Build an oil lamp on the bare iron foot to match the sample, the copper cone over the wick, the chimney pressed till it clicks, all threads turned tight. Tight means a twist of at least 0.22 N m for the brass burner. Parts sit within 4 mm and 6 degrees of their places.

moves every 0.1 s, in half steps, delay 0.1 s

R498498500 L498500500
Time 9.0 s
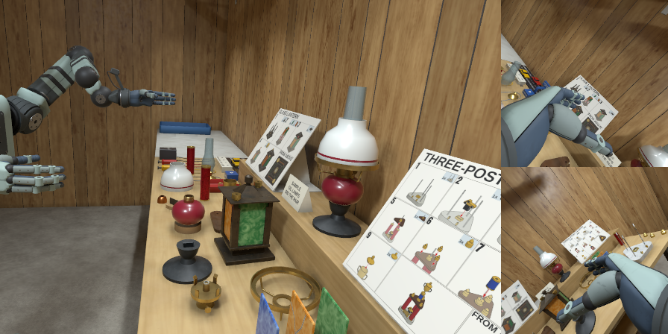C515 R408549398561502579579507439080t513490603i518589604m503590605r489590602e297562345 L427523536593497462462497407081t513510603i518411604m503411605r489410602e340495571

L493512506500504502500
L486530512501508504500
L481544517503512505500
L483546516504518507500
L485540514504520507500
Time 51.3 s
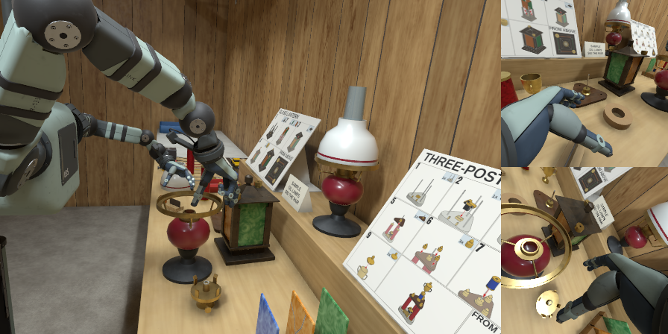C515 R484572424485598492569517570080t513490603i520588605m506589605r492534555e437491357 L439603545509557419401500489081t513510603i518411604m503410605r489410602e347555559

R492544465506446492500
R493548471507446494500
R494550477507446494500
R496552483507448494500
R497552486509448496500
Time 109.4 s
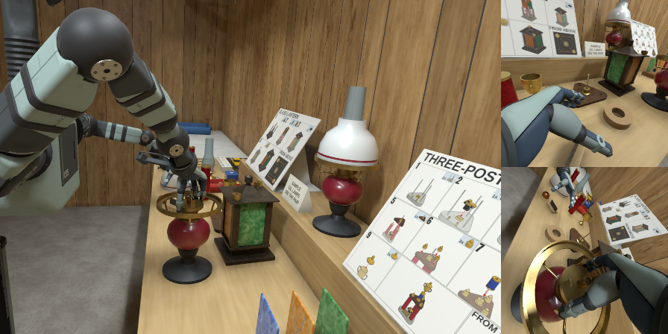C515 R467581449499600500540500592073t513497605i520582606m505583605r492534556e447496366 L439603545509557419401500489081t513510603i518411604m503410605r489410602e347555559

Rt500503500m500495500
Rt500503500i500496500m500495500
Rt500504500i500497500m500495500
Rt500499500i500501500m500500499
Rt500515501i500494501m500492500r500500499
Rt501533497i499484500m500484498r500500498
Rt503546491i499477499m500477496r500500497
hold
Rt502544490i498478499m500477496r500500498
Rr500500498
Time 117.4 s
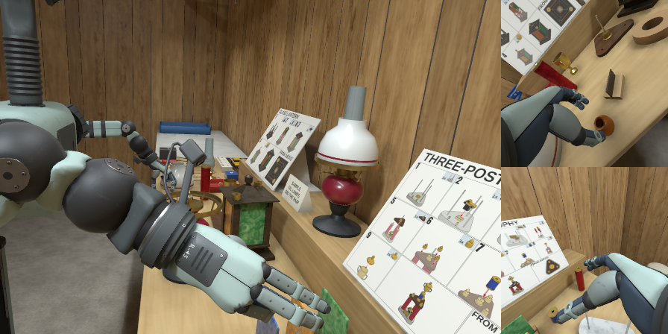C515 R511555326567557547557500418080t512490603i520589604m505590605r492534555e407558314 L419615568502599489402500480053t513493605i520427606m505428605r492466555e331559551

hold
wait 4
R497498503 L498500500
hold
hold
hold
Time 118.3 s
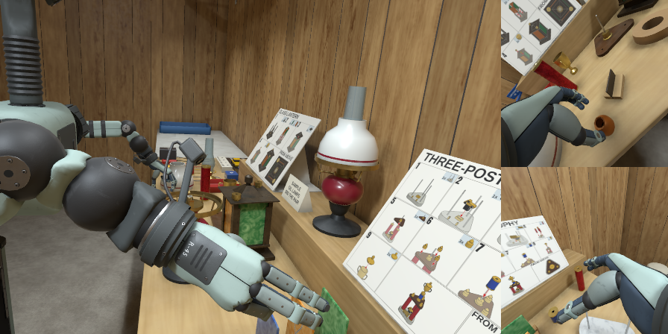C515 R511555326567557547557500418080t512490603i520589604m505590605r492534555e407558314 L419615568502599489402500480053t513493605i520427606m505428605r492466555e331559551

L494516499
R498498500 L489534498
L489544498
L494542499
L498534499502500500500
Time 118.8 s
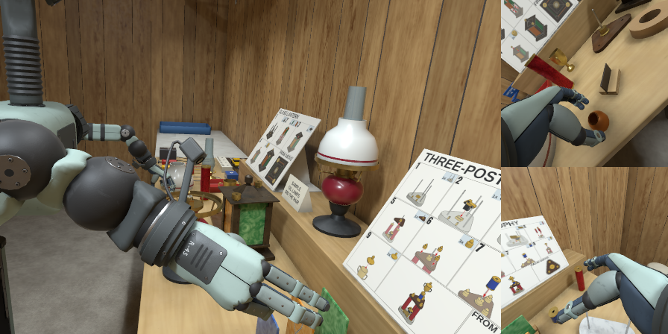C515 R511555326567557547557500418080t512490603i520589604m505590605r492534555e407558314 L418622568502599489402500480053t513493605i520427606m505428605r492466555e330561550

L498524500
L498512500
hold
hold
Lm500499500
hold
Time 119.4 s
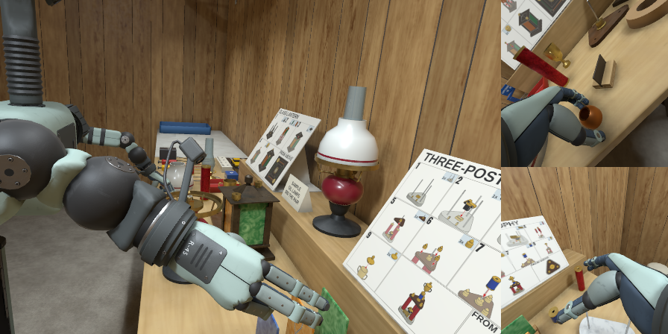C515 R511555326567557547557500418080t512490603i520589604m505590605r492534555e407558314 L418627568502599490402500480054t513493605i520427606m505427605r492466555e330561550

hold
Lt500497500i500503500m500504500
Lt500495500i500504500m500505500
Li500504500m500505500
Lt500496500i500505500m500505500
Lt500496500i500505500m500505500
Lt500496500i500505500m500505500
Lt500496500i500505500m500505500
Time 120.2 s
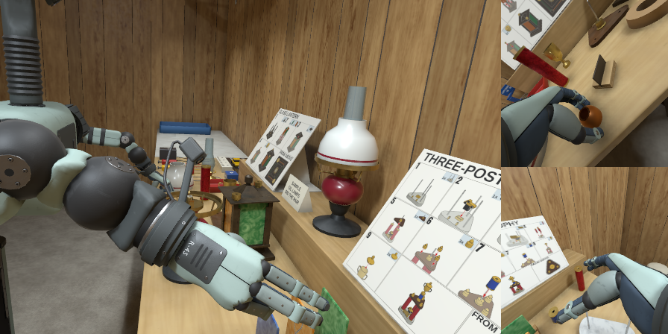C515 R511555326567557547557500418080t512490603i520589604m505590605r492534555e407558314 L418626568502599490402500480040t513487605i520434606m505435605r492466555e330561550

Lt500496500i500506500m500505500
Lt500496500i500506500m500505500
Lt499500500i500501500m500501500
Lt500493499i499503499m500502499
Lt501486497i499506498m500505498r500500497
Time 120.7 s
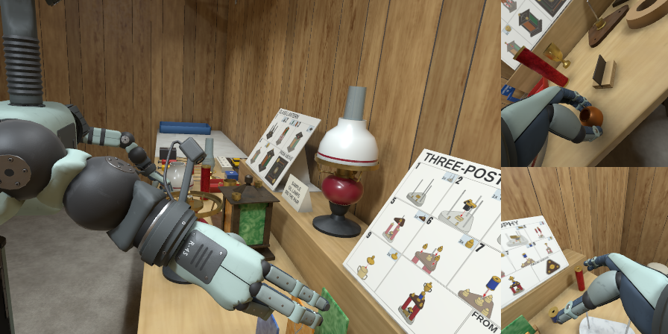C515 R511555326567557547557500418080t512490603i520589604m505590605r492534555e407558314 L418626568502599490402500480034t512485605i520439606m505439605r492466555e330561550

Lt502481496i499508498m500507498
Lm500507498
L498494499i499510498m500509498r500500498
L498484499r500500498
L498472499t501483496r500500498e500506498
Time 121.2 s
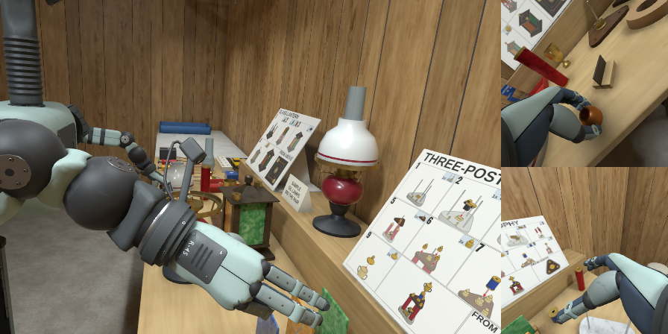C515 R511555326567557547557500418080t512490603i520589604m505590605r492534555e407558314 L418625568502599490402500480031t513483604i520440605m505440605r492466552e330561550

L500462500e498502499
L500456500r499500498
L498454499
L498456499
L498464500r500499498
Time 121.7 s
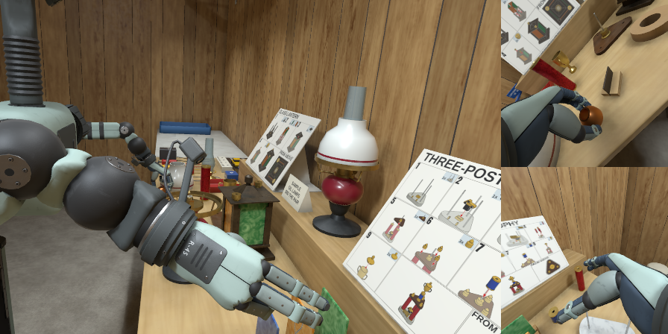C515 R511555326567557547557500418080t512490603i520589604m505590605r492534555e407558314 L418615568502600490402500480031t513483604i520440605m505440605r491466549e329560550

L500476500
L500488500
hold
hold
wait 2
L506482492500502500500
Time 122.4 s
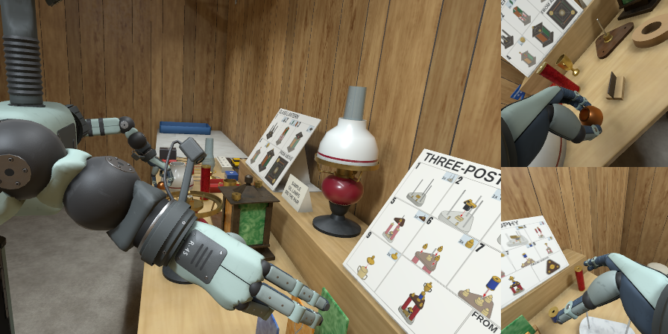C515 R511555326567557547557500418080t512490603i520589604m505590605r492534555e407558314 L418612568502600490402500480031t513483604i520440605m505440605r491465547e330560551

L519464483500504500500
L535454467500510500500
L550454451500516500500
L559454436500522500500
L563454429502526500500
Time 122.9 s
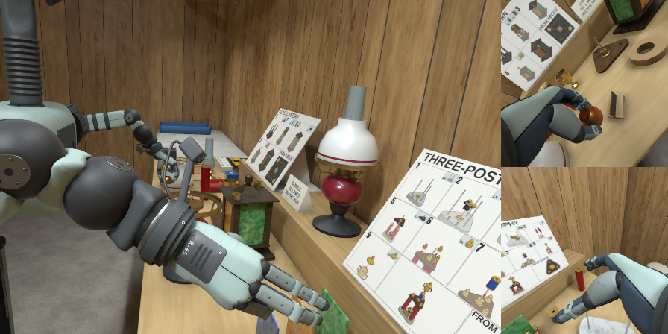C515 R511555326567557547557500418080t512490603i520589604m505590605r492534555e407558314 L428601558501600490400500491031t513483604i520440605m505440605r491465547e338554556

L564456423502528500500
L563458421501526498500
L558460418500526498500
L556462417500526500500
L554464415502526500500
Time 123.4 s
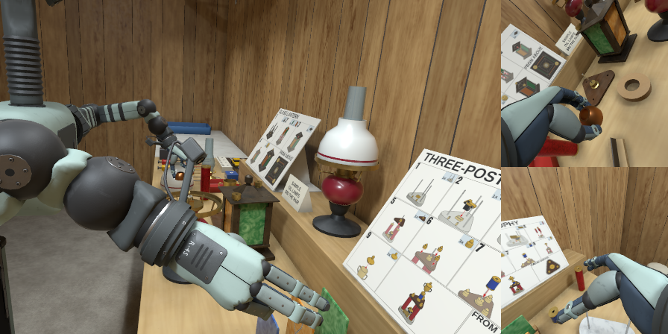C515 R511555326567557547557500418080t512490603i520589604m505590605r492534555e407558314 L445591537499600492401500515031t513483604i520440605m505440605r491465547e357543562

L551464412501526498500
L548464408500528498500
L545464407500528498500
L541464406501526498500
L537464405501524498500
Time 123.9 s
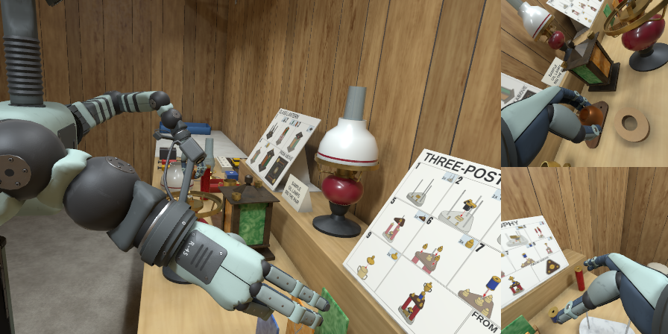C515 R511555326567557547557500418080t512490603i520589604m505590605r492534555e407558314 L457582514498600493408501538031t513483604i520440605m505440605r491465547e378530561

L532464404500524500500
L530466402500520500500e580460466
L526468401500512498500e577464461
L521470400500506498500e572462456
R496498501 L516468397e570458448
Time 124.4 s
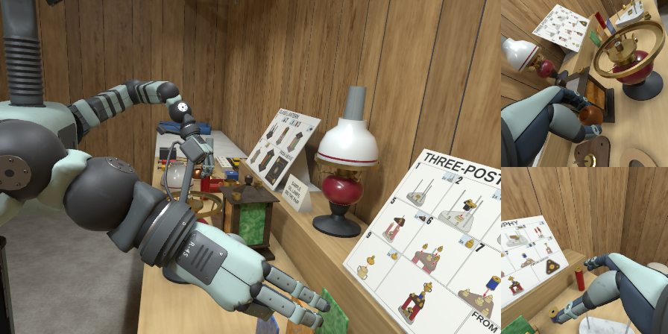C515 R511555326567557547557500418080t512490603i520589604m505590605r492534555e407558314 L465574488497600494414501551031t513483604i520440605m505440605r491465547e398518552

L512470396e568458440
L506474396e563460436
L502476397e559464430
L499482402
L494488409
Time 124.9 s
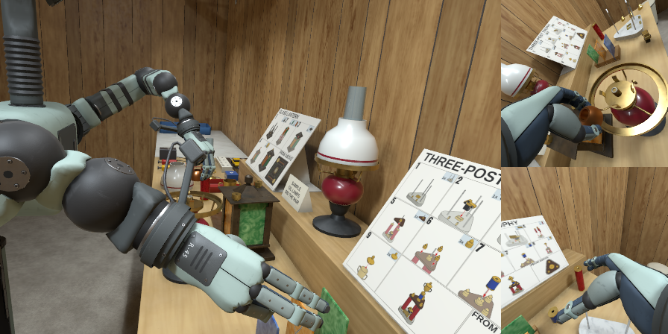C515 R511555326567557547557500418080t512490603i520589604m505590605r492534555e407558314 L468567461497600494414501551031t513483604i520440605m505440605r491465547e414508535

L492500426
L491512445
L493522471
L496524491
L496516501
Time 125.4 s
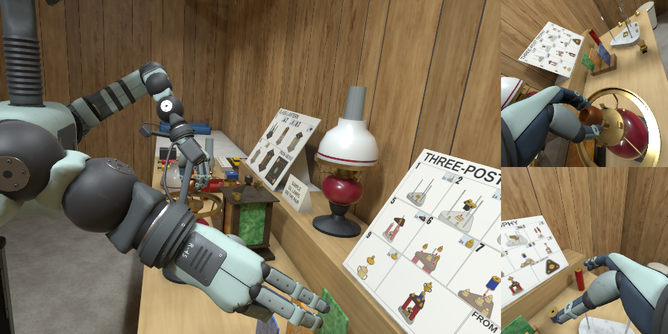C515 R511555326567557547557500418080t512490603i520589604m505590605r492534555e407558314 L467571448497600494414501551031t513483604i520440605m505440605r491465547e421506525

L497506503
hold
hold
hold
hold
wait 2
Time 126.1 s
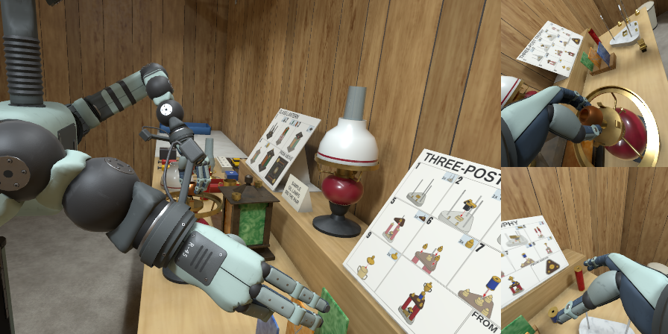C515 R511555326567557547557500418080t512490603i520589604m505590605r492534555e407558314 L467572448498600494414501551031t513483604i520440605m505440605r491465547e421507525

hold
L497498503
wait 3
L497502503
L493504504
L491508506
L493508506
L495510503
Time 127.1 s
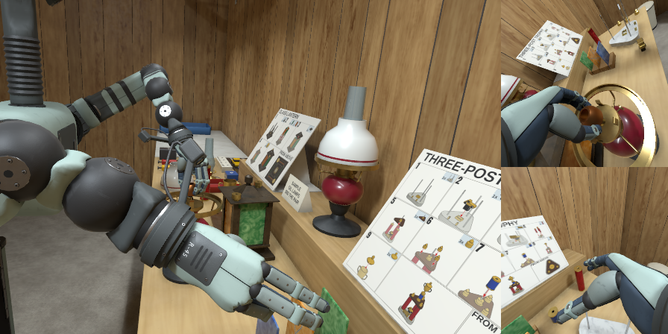C515 R511555326567557547557500418080t512490603i520589604m505590605r492534555e407558314 L466573449498600494414501551031t513483604i520440605m505440605r491465547e421507526

L496510501
L498512500
L498510500
L496510501
L497510503
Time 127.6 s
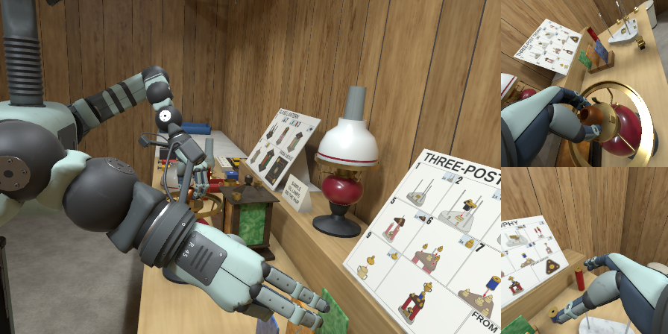C515 R511555326567557547557500418080t512490603i520589604m505590605r492534555e407558314 L466576449498600494414501551031t513483604i520440605m505440605r491465547e422509526

L497512503e508514500
L499512502
L499512502i499509498m499509496r500499499
L496510501
L496508501
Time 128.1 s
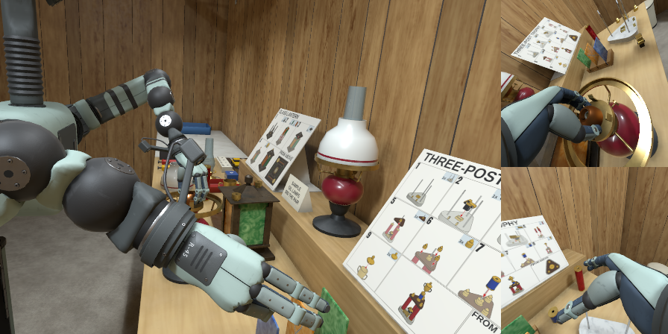C515 R511555326567557547557500418080t512490603i520589604m505590605r492534555e407558314 L466579449498600494414501551031t513483604i520440605m505441605r491464547e423511526

hold
L496498501
hold
L499500502
hold
hold
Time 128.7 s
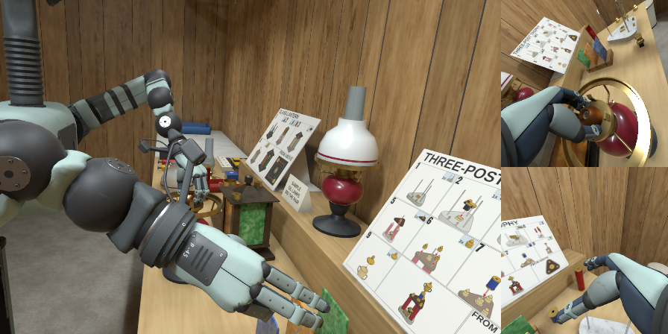C515 R511555326567557547557500418080t512490603i520589604m505590605r492534555e407558314 L466579449497600494414501551031t513483604i520440605m504441605r491464547e423511526

hold
L497498503t501488497i499506499m500506498
Lt500496500i500502500m500502500
Lt500501500i500499500m500499500
hold
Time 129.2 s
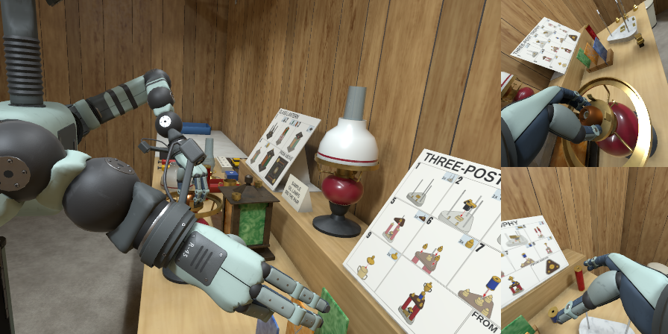C515 R511555326567557547557500418080t512490603i520589604m505590605r492534555e407558314 L466579449497600494414501551033t513485605i520439606m504440605r491464547e423511526

Lt500501500i500499500m500499500
L498496500
L498484500t500503500i500497500m500497500
L496470501t500506500i500493500m500493500r500501503
L496454501t500507500i500492500m501492500r500502505
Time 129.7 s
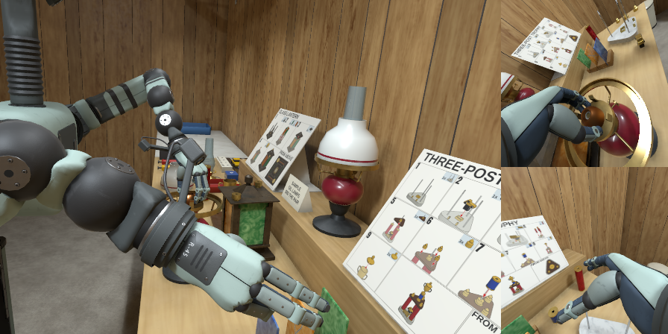C515 R511555326567557547557500418080t512490603i520589604m505590605r492534555e407558314 L466577449497600494414501551040t513488605i520435606m504436605r491464547e422509526

L496442501t500504500r500502506
L496436501i500498500m501497500r500501505
L496440501r500500504
L498450500
L498464500
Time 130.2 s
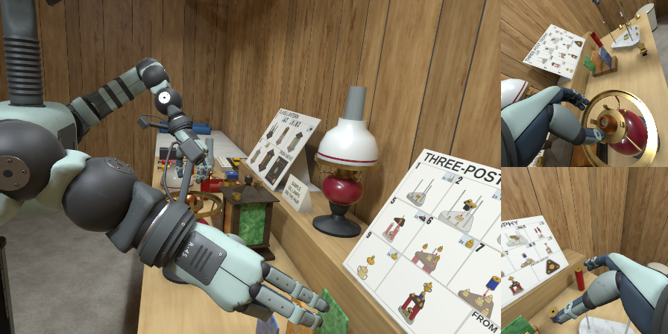C515 R511555326567557547557500418080t512490603i520589604m505590605r492534555e407558314 L466562449498600494414501551049t513492605i520430606m505430605r491466555e417502526

L497480503
L497494503
hold
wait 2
B500501500
B499507497
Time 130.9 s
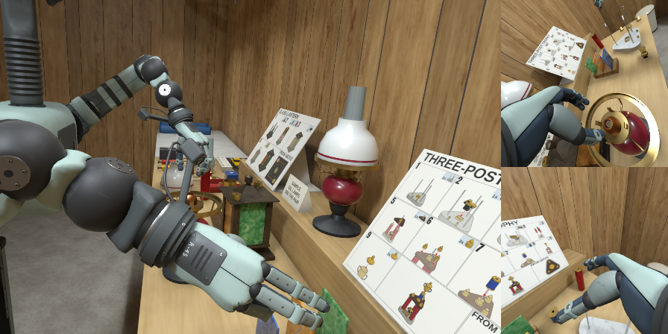C515 R511555326567557547557500418080t512490603i520589604m505590605r492534555e407558314 L466560449498600494414501551050t513492605i520430606m505430605r491466555e416501526

B498520492
B497534485
B497547480
B496556477
B496562475
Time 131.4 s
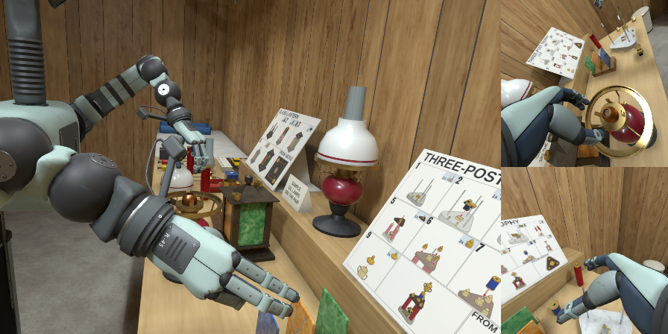C515 R501555334569557544553500415080t512490603i520589604m505590605r492534555e395558330 L461560459497600494417501555050t513492605i520430606m505430605r491466555e415501541

B496563474
B496561474
B496555477
B497545481
B497533486
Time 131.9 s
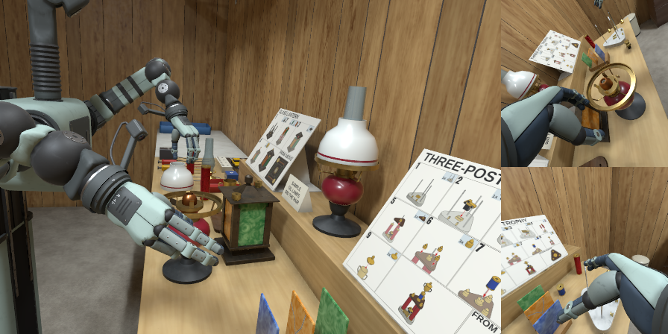C515 R483555353573557537545500411080t512490603i520589604m505590605r492534555e377558356 L454560481497600494422501562050t513492605i520430606m505430605r491466555e416501564

B498519492
hold
hold
hold
hold
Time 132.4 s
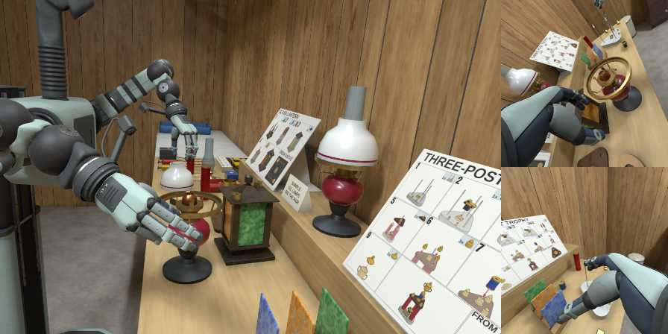C515 R479556356574557536544500410080t512490603i520589604m505590605r492534555e374558361 L453560485497600495423501564050t513492605i520430606m505430605r491466555e416501568

hold
hold
hold
hold
hold
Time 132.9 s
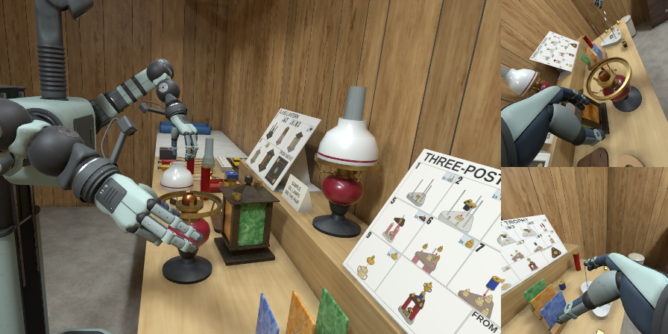C515 R479555356574557536544500410080t512490603i520589604m505590605r492534555e374558361 L453560485497600494423501564050t513492605i520430606m505430605r491466555e416501568

hold
L502500526498498500500t500501500i500499500m500498500
L508500551498494500500t500505500i500495500m500495500
L512502577497488503500t500508500i500492500m500492500
L516502593495484503500t500508500i500492500m500492500
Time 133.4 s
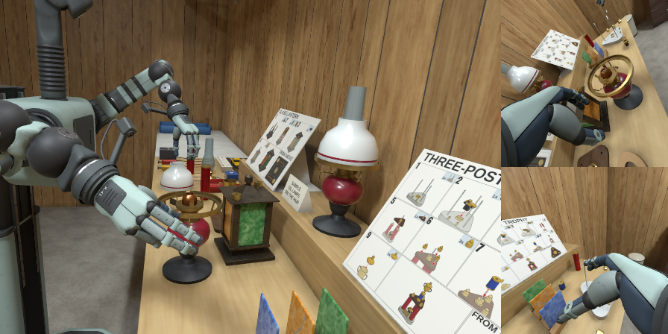C515 R479555356574557536544500410080t512490603i520589604m505590605r492534555e374558361 L454560491496600494421501562055t513494605i520427606m505427605r491466555e413503575

L518504611491476506500m500495500
L518504625487466507500e451544586
L516506636483460508500
L515506638483458508500
L511506639483458506500
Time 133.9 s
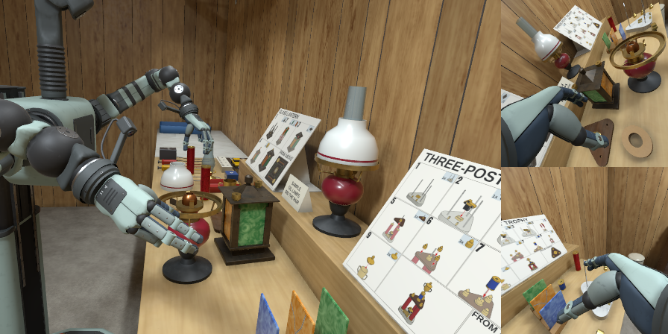C515 R479555356574557536544500410080t512490603i520589604m505590605r492534555e374558361 L459562522494598481407501538068t513501605i520420606m506420605r491466555e398514597

L507506638483456504500
L505506639483456504500
L500506638482456502500
L496508639482456500500
L493508640481456498500
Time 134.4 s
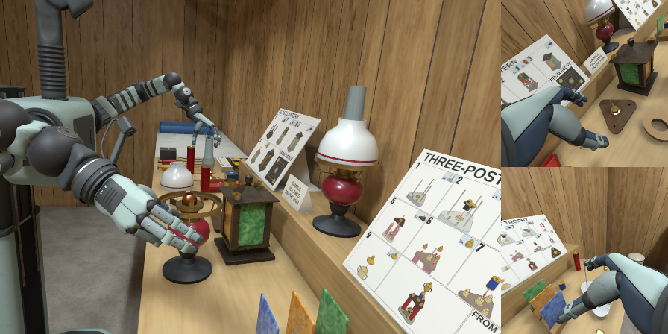C515 R479555356574557536544500410080t512490603i520589604m505590605r492534555e374558361 L461563557501593464400501499068t513501605i520420606m506420605r491466555e378528610

L488508639481458496500
L486510637483458496500
L481510634483456496500
L477508633484456494500
L473508634484456492500
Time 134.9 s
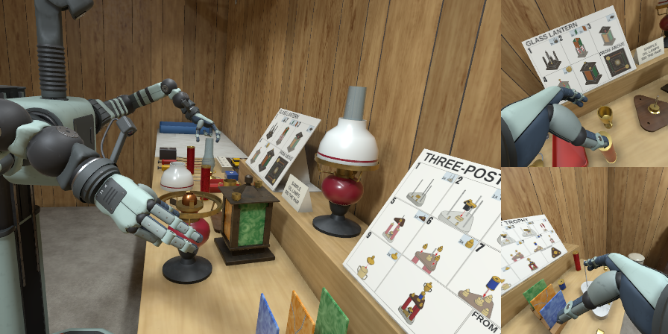C515 R479555356574557536544500410080t512490603i520589604m505590605r492534555e374558361 L459565592521586453408500460068t513501605i520420606m506420605r491466555e361543614

L470510633485456489500
L467510629485456489500
L463512628487456489500e459528493
L459512629487456487500
L457514628488456486500
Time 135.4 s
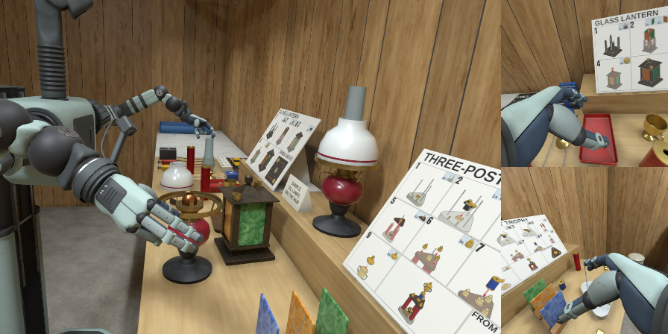C515 R479555357574557536544500410080t512490603i520589604m505590605r492534555e374558361 L452568627547576455431500428068t513501605i520420606m506420605r491466555e350552612

L454512624490456484500
L451514623490456484500
L447516622492456483500
L447520620494456483500
L446522618496458483500
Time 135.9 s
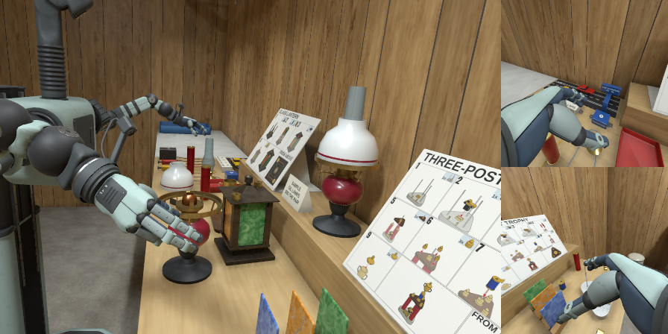C515 R479555357574557536544500410080t512490603i520589604m505590605r492534555e374558361 L440571660572564472464500407068t513501605i520420606m506420605r491466555e344558610

L450524615496460484500
L458530607497468488500
L469532594500476490500
L491534572501486494500
L508536551501490496500
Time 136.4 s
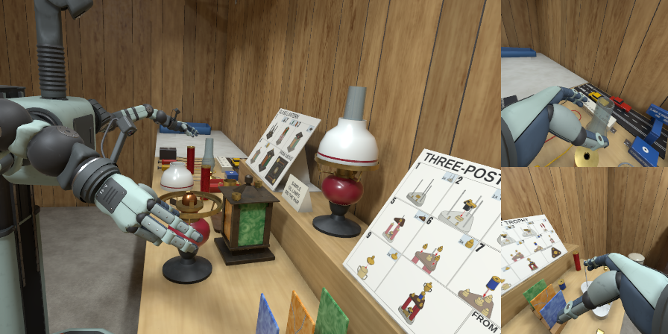C515 R479555357574557536544500410080t512490603i520589604m505590605r492534555e374558361 L430579689584554493492500400068t513501605i520420606m506420605r491466555e348557611

L523530527
L527524510
L519512502500498500500
L504502499
hold
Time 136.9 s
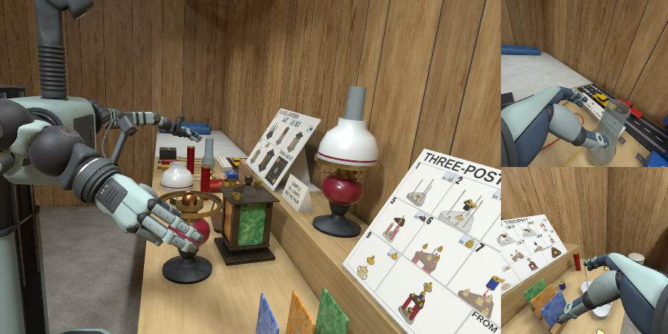C515 R479555357574557536544500410080t512490603i520589604m505590605r492534555e374558361 L435586694585553496495500400068t513501605i520420606m506420605r491466555e355554612

hold
hold
hold
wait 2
L499498496
hold
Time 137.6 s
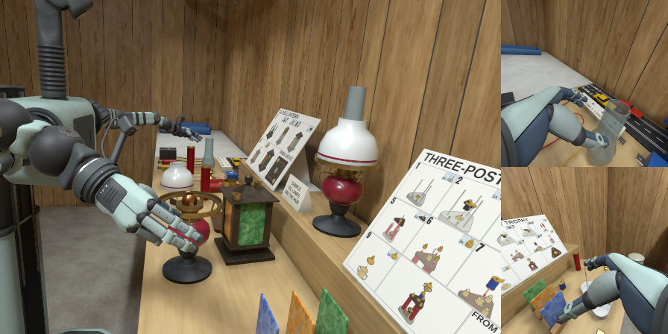C515 R479555357574557536544500410080t512490603i520589604m505590605r492534555e374558361 L435586694585553496495500400068t513501605i520420606m506420605r491466555e354555612

L499498496
hold
hold
L520508497
L538518495
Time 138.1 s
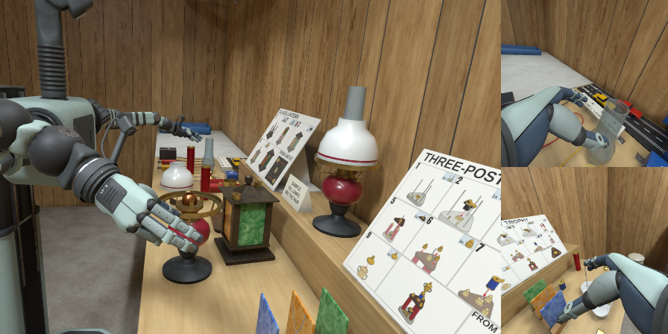C515 R479555357574557536544500410080t512490603i520589604m505590605r492534555e374558361 L437586693585553496495500400068t513501605i520420606m506420605r491466555e355554613

L542518496
L533516498
L523510503502498500500
L519510502
L525512494500502500500e562468500
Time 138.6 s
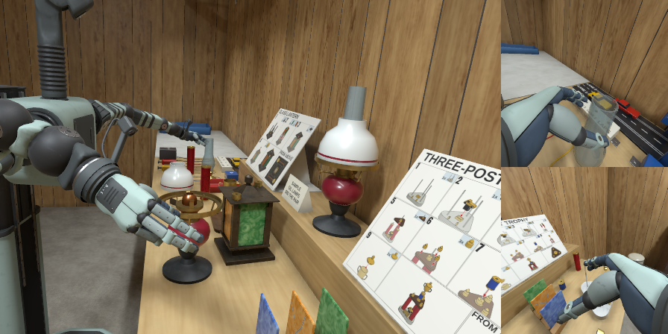C515 R479555357574557536544500410080t512490603i520589604m505590605r492534555e374558361 L445591694585553497496501400068t513501605i520420606m506420605r491466555e366545614

L531518491e558490494
L523512494
hold
hold
hold
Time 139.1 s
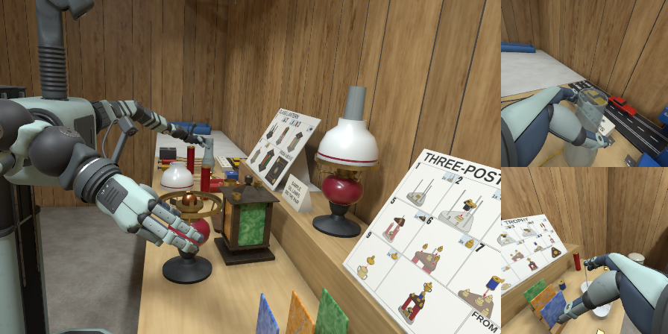C515 R479555357574557536544500410080t512490603i520589604m505590605r492534555e374558361 L450594693585553495495500400068t513501605i520420606m506420605r491466555e374544613

hold
L498500499
hold
hold
L498502499
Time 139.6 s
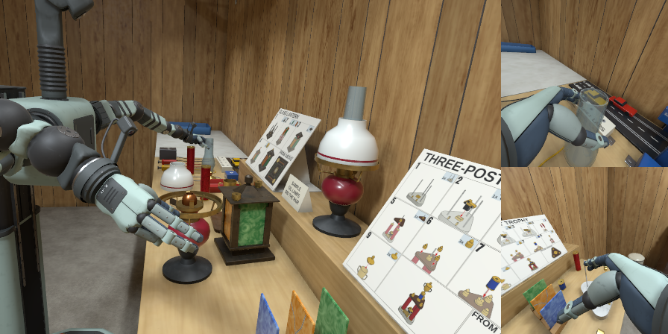C515 R479555357574557536544500410080t512490603i520589604m505590605r492534555e374558361 L450594693585553496495500400068t513501605i520420606m506420605r491466555e374544613

L496506499
hold
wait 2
Lt500499500i500501500m500502500
Lt500495500i500504500m500505500
hold
